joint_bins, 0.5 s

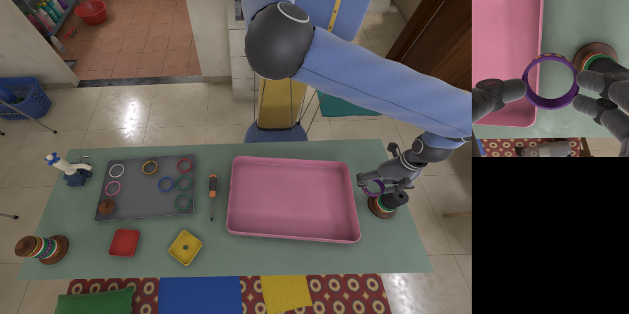R joints 96 3 -109 89 -71 6 90, 729 171 180, 0 0 -100, 7 100 0, 52, tips 0 -38 164, 15 37 166, -15 37 166. Torso joints 822. Base. Camera 997 -295 914, -48 -3 -88, 1 100 -4

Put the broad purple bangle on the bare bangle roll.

127 92 125 81 128 143 117 63 128 128 128 128 128 128 128 128 128 122 128 128 128
